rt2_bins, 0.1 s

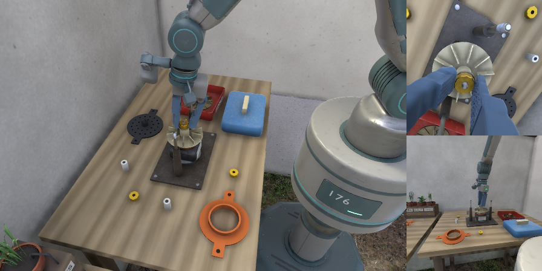R 274 -470 140, 7 -11 -99, 49 -86 13, 26. Base. Camera 711 -124 620, -61 -38 -69, -52 85 0

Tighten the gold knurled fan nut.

0 126 128 128 127 127 86 254 128 128 128
